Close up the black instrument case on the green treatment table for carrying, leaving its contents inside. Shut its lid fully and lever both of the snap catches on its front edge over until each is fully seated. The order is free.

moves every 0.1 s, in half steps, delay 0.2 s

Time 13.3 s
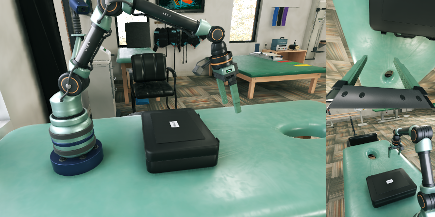C522 R551562408531595501484505599080

hold
hold
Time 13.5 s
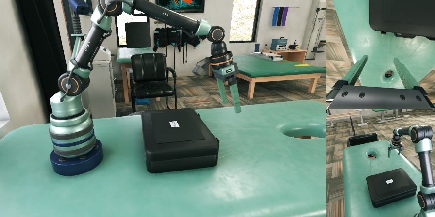C522 R551562408531595501484505599080

done
